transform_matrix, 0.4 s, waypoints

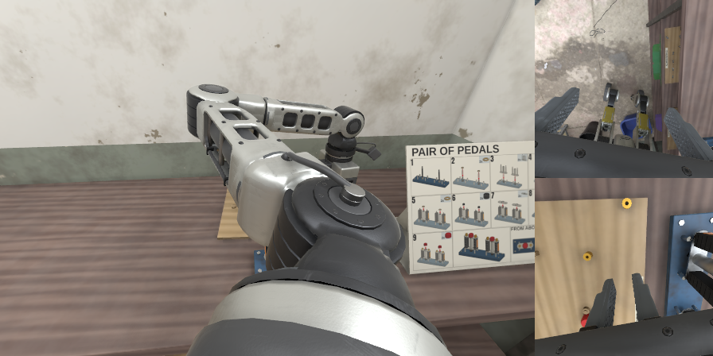R 24 -590 108, 0 0 -100, -49 87 0, 23. L 452 109 357, 0 0 -100, 0 -100 0, 110. Base. Head -74 32. Camera 64 -86 460, 23 -82 -52, -96 -27 0
right matrix: -0.872 -0.489 0.005 0.024 -0.489 0.872 0.001 -0.590 -0.004 -0.001 -1.000 0.108; gripper: 0.023
left matrix: 1.000 0.001 0.001 0.452 0.001 -1.000 -0.001 0.109 0.001 0.001 -1.000 0.357; gripper: 0.110
base: 0.000 0.000 0.000
head: -1.299 0.550

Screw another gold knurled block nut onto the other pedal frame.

right matrix: -0.522 -0.853 -0.003 0.027 -0.853 0.522 0.001 -0.614 0.001 0.003 -1.000 0.094
head: -1.297 0.550
